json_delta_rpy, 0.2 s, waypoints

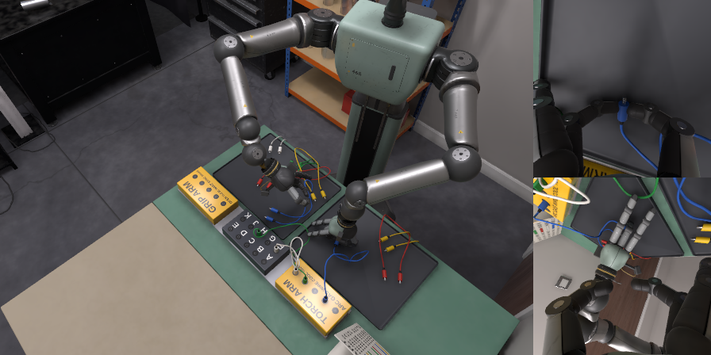R 569 -1 180, -11 79 -60, -79 -43 -44, 22, tips 0 -21 129, 23 102 129, 0 19 130, -23 102 129. L 568 124 3, 2 -7 -100, -10 99 -7, 6, tips 0 14 127, 23 -98 133, 0 -10 130, -23 -97 134. Base. Camera 1237 267 1271, -50 -32 -81, -52 85 -1

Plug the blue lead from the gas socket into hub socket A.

{"right": {"position": {"x": 0.3, "y": 0.1, "z": -0.3}, "rotation": {"roll": -0.1, "pitch": 0.1, "yaw": 0.0}, "thumb": {"thumb_x": 0.0, "thumb_y": -0.2, "thumb_z": 0.1}, "index": {"index_x": 0.0, "index_y": 0.0, "index_z": 0.2}, "middle": {"middle_x": 0.0, "middle_y": 0.8, "middle_z": 0.1}, "ring": {"ring_x": 0.0, "ring_y": -0.2, "ring_z": 0.4}}, "left": {"position": {"x": -1.4, "y": 0.9, "z": -3.9}, "rotation": {"roll": 1.1, "pitch": 0.3, "yaw": 0.0}, "grip": 0.00, "thumb": {"thumb_x": 0.0, "thumb_y": -16.9, "thumb_z": -10.1}, "index": {"index_x": 0.0, "index_y": 7.3, "index_z": 6.0}, "middle": {"middle_x": 0.0, "middle_y": 26.6, "middle_z": -20.5}, "ring": {"ring_x": 0.0, "ring_y": 7.3, "ring_z": 5.5}}, "base": {"forward": 0.0, "left": 0.1, "turn_left": 0.0}}
